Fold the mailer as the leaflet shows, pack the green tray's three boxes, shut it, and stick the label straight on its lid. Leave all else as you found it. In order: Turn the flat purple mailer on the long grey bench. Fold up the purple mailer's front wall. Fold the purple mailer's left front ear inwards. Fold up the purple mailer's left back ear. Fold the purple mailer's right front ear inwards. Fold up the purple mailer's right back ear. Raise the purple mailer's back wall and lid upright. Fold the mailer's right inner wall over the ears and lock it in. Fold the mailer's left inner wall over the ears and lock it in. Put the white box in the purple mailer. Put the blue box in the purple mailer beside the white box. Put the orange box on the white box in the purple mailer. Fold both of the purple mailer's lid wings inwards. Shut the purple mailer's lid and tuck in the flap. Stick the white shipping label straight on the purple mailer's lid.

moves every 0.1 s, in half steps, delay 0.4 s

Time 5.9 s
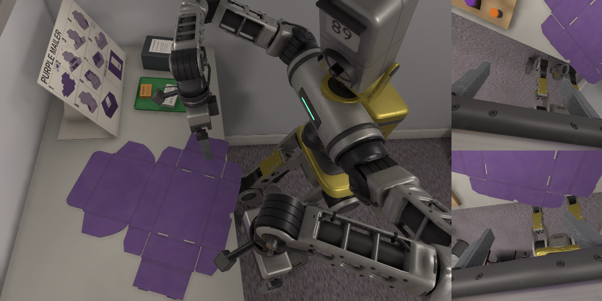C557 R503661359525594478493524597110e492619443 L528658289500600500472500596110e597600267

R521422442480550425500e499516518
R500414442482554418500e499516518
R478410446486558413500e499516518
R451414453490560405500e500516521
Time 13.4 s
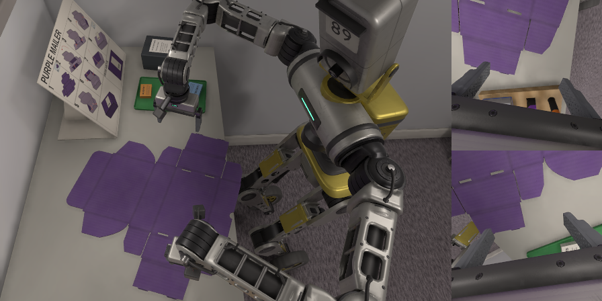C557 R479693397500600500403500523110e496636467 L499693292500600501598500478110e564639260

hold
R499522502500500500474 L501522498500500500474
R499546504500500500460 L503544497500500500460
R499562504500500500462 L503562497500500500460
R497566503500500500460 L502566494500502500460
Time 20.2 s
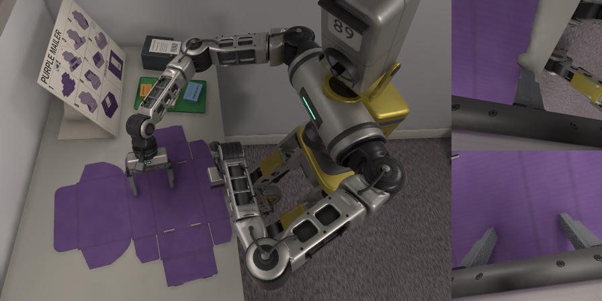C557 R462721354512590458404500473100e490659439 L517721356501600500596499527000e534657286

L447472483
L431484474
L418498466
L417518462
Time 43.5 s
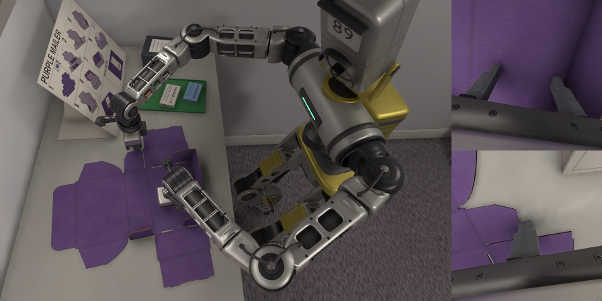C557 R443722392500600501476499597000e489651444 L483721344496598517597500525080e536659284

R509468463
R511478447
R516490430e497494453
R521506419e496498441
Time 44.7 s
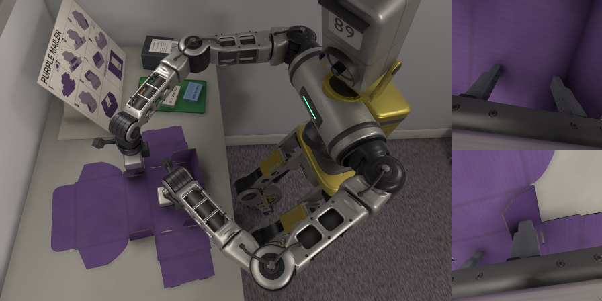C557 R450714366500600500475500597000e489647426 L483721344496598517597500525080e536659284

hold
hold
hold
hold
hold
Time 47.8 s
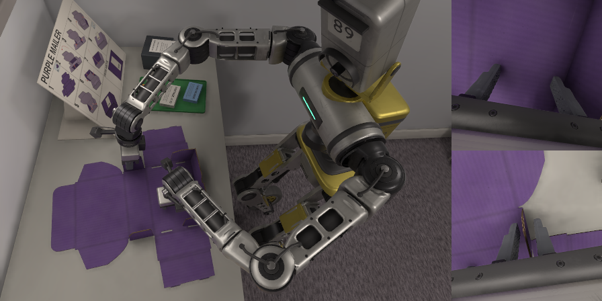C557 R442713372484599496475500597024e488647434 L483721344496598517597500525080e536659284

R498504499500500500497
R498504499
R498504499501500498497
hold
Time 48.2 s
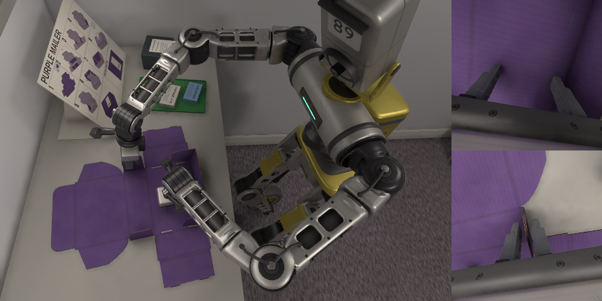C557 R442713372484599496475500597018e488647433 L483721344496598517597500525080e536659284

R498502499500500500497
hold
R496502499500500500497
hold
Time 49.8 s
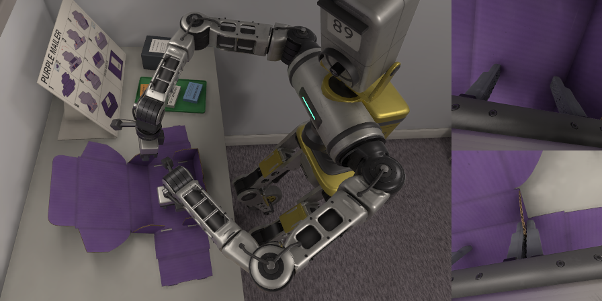C557 R456709376482598495477500597003e489643444 L483721344496598517597500523080e536659284

R513558499
R502554499
R499548498
R496538499
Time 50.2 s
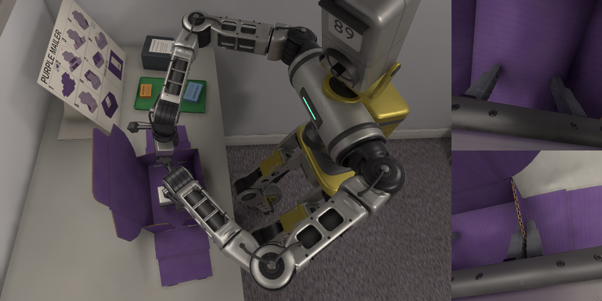C557 R465715378482598495477501597003e490644449 L483721344496598517597500523080e536660284

hold
hold
R496526499501498496497 L501506496498500499503
L502480494498500499507e502482492
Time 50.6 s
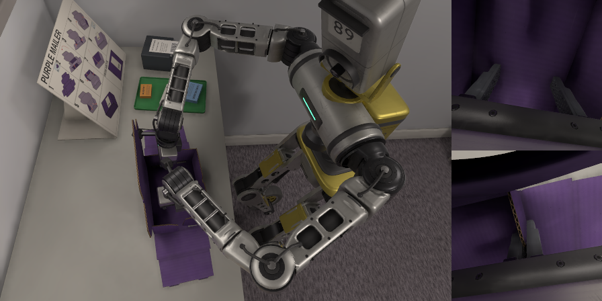C557 R466721378483598496475500597003e490648448 L483721344495598517597500525080e536660284

R496526501 L499446496e501468490
R499526502501500496505 L498420493500500500505e501460488
L498418485498500499500e501456488
L500424473494500498506
L504450443487500496500
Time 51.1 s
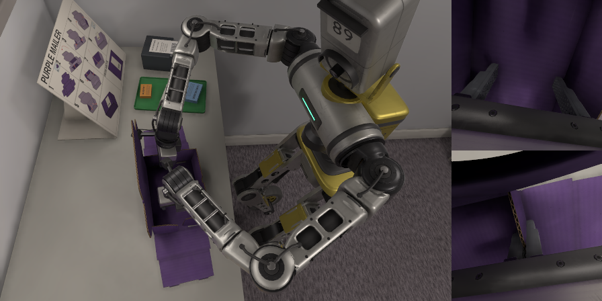C557 R466721377483598496475500597002e490647448 L483720343496599517597500524087e536659284

L509478417481502494503
L509502419481502494500
L505518439483500495500
L501530467
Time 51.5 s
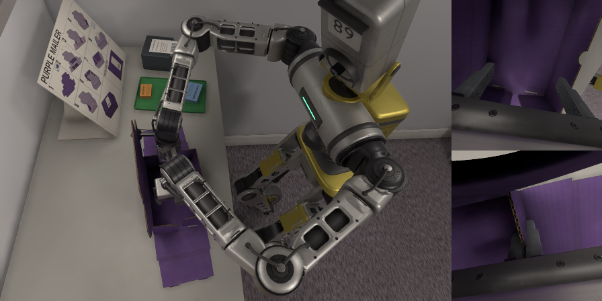C557 R466721377483598495475500597002e490647447 L484703340496599515597501524098e536650281

L498536487
L497538497
R499524502501500496524 L498534499
R499516502 L502532501
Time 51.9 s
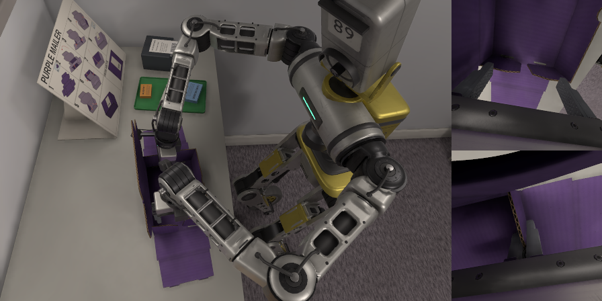C557 R466721377483598495475500597002e490647448 L486701325499600501597501524101e540647276

R499506504 L504530501
R500504506
R499500502 L506530500499502498495
R500482500 L506532500
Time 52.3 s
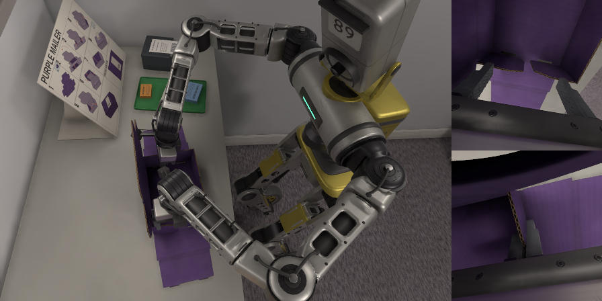C557 R466721377483598495475500597010e490647447 L485705323499600501597500524100e540649276

R498458499 L504532499499500498495
R498432499 L504534499499500498495
R499420504501500498495 L504534499499500498495
R499430531501500496500 L504536499499500496495
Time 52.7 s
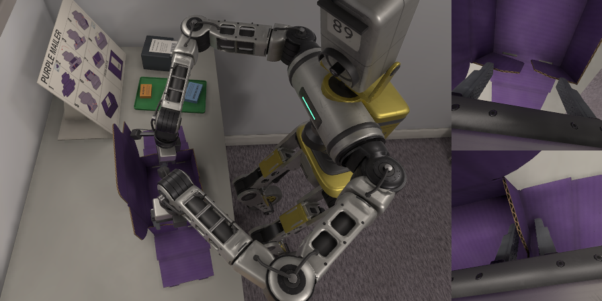C557 R466721378484599496475500597026e490647448 L485705323499600501597501524098e540649276

R499450562502500494495 L504536499499500496495
R499478583502502492500e523484571 L504536499499502496495
R498502593503502490495e529494573 L502538499499502496495e499506502
R491526595503502488500e529508567 L503536497499500498495
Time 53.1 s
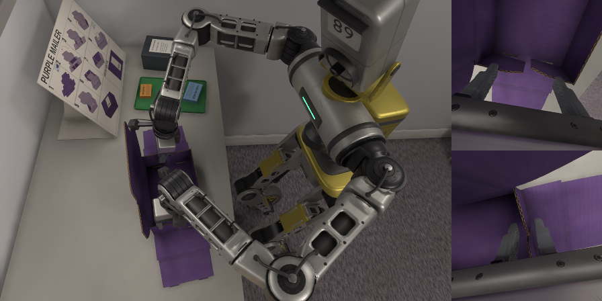C557 R466708378485599496475500597021e490641450 L485706323498600500597502524087e540649276

R486540592503502488497 L501536496
R482550584503500488500 L501534496
R480554577503500490497 L501532496
R482546563502500492500
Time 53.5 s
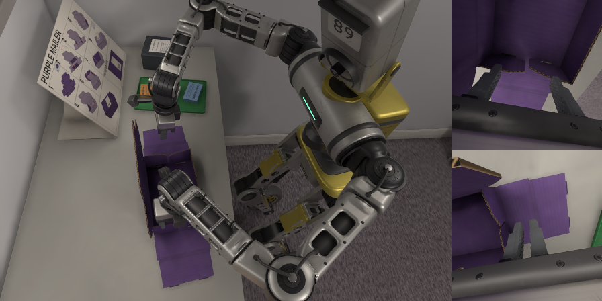C557 R466702395489599497476500597011e495638464 L485706324499600501597501523077e540649277

R487534546502500494500
R491518523503500497500
hold
hold
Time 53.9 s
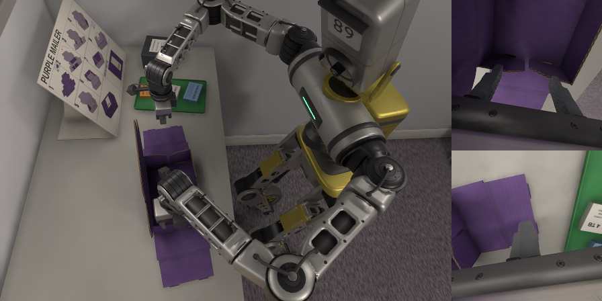C557 R463711413497600499477500597000e500642475 L485706324499600501597500523073e540648276

hold
hold
hold
R497500497
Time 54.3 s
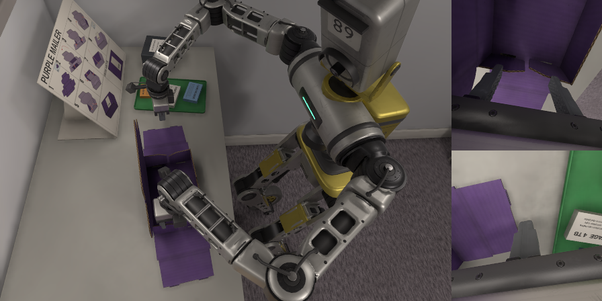C557 R462715420500600500476500597000e502644477 L485706324499600501597500523074e540648276

hold
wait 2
R494520498
R492536500500498500500
R492542498
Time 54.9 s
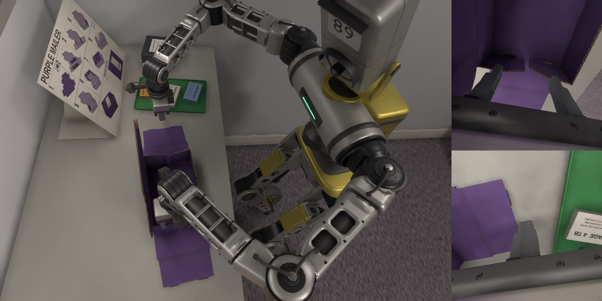C557 R462715420499600500477500597000e502644477 L485706324499600501597500523074e540648276

R496534493
R501520488
R502508486e493494490
R504504480e491494487
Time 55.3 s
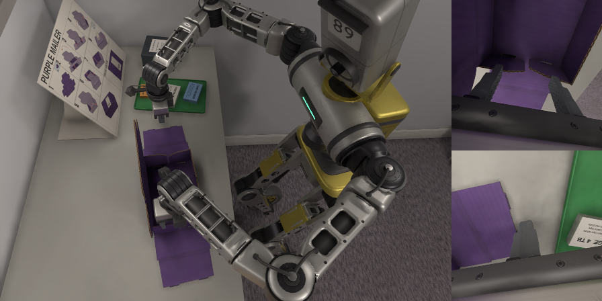C557 R461719420499600500476500597000e501645476 L485706324499600501597500523074e540648276

R502504478
R502500486
R500498492
hold
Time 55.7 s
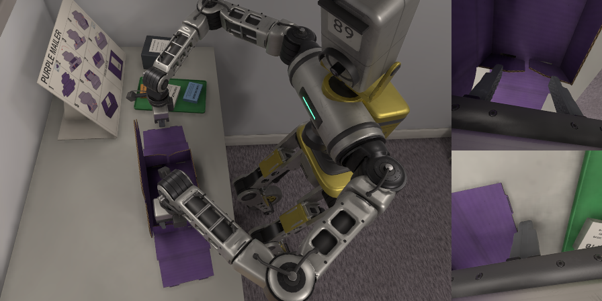C557 R461722418499600500476499597000e500646475 L485706324499600501597500523073e540648277

hold
hold
R498488491
R499474489497500497500
R501464484492500498500
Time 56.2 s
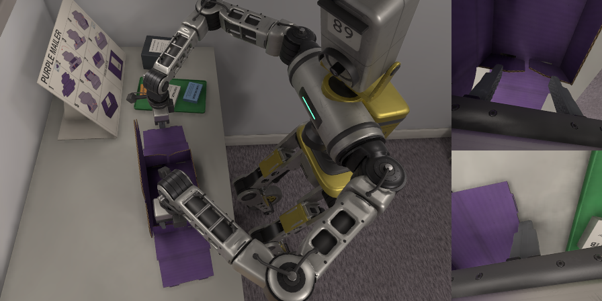C557 R462722416499600501476499597000e499646473 L485706324499600501597500523073e540648276

R504460478485498496500
R506466473475498493500
R506476466469500491500
R507488462465500492500
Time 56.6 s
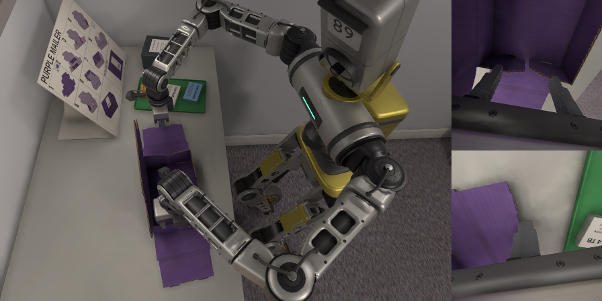C557 R462719416500600500476500597000e499645474 L485706324499600501597500523073e540648276

R508496457463498491500
R512506451463498489500
R509510455467500491500 L501532498
R507518460473500492500
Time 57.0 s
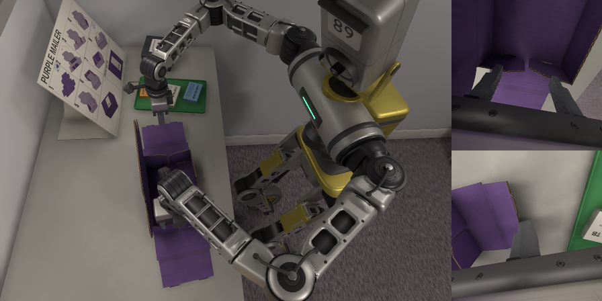C557 R462712412504599484476517596000e502644477 L485706323499600500597500523073e540648276

R504530470481500494500
R503538476487500496500
R505544483e496512493
R503538488
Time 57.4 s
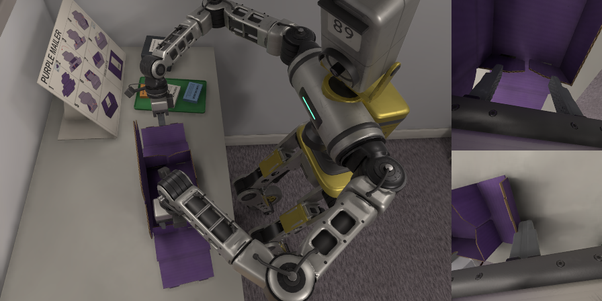C557 R465712403510591460478541589000e504648480 L485706323499600501597501523073e540648276

R499510496498500499500
hold
hold
hold
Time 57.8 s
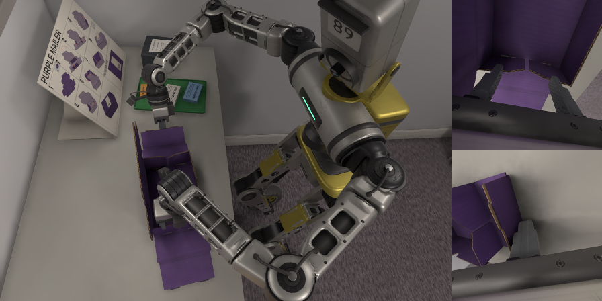C557 R466719400512588454479548585000e504652479 L485706323499600500597501523073e540648277

R495490488
R496474476498498499516
R498458470491500502500
R504452464484504504539
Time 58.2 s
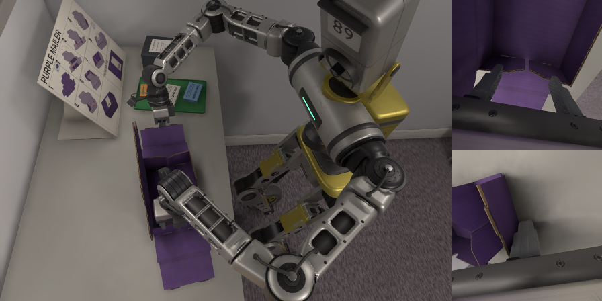C557 R466719400512587453479549585000e504652479 L485706323499600500597501523073e540648276

R510462451480506505500
R515480440476506504503
R516492438482508505500
R514500437491508508500
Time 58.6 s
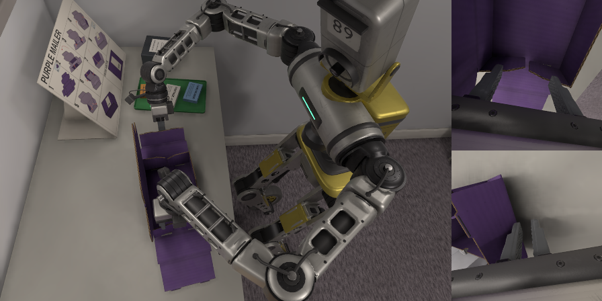C557 R465713397511586449479552583031e503651479 L485706323499600500597501523073e540648277

R511504439504506509500
R508506444513506512500e469478458
R505510454523504515500e466476451
R502514463529504517500e466476444
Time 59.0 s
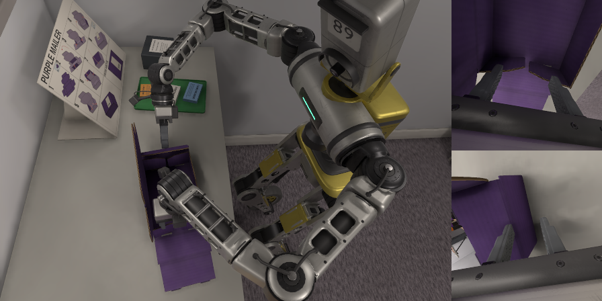C557 R469707385504578437480562576042e504652480 L485706323499600500597501523073e540648277

R498520470530504517500
R495526480530506519500
R491530487532506520500
R488532497534506520500
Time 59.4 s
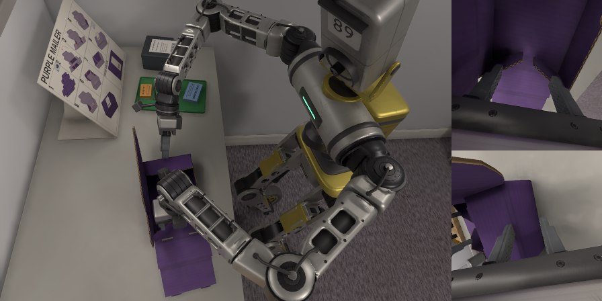C557 R469706377493584446478551583041e499648473 L485706322499600499597501524074e540648277

R485530502533506522500
R483528501533504524500
R481534501530504525500e484494441
R481538501526504526497
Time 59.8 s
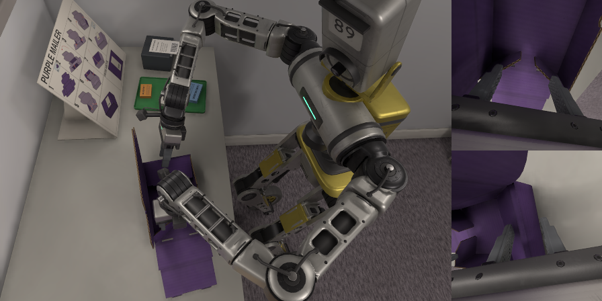C557 R469708372479591464475531592042e494644463 L485706323500600499597500524074e540648277

R483540501515502521497
R487538501504502516495
R490526505499502510500
R493512510501500504495
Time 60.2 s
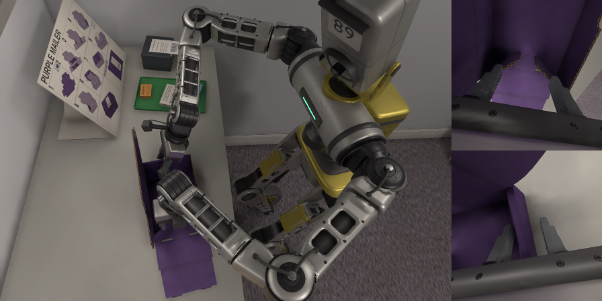C557 R466713372462591484474506596042e490642451 L485706323500600500597500523074e540648277

R494504515
R494504515501500498495
R491504516
R491502516500502500495
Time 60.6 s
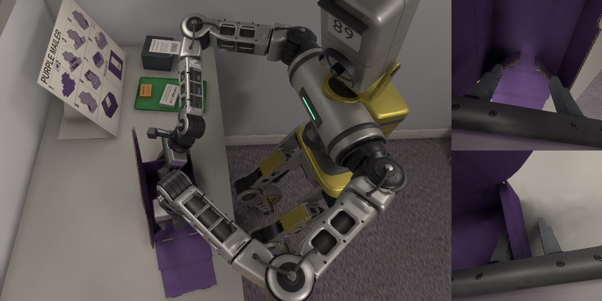C557 R464719373452587487475500597030e489646447 L485706323500600500597500523074e540648277

hold
R493504510500502500495
R493504508501500498500
R493504508501500498495
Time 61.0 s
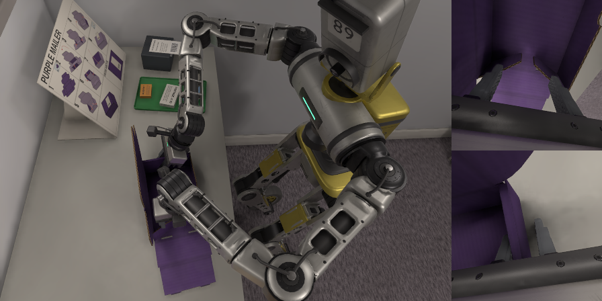C557 R464719374452587487474500597022e490646449 L485706324499600501597501523073e540648277

hold
R493502508500502500496
hold
R494504507500500500497
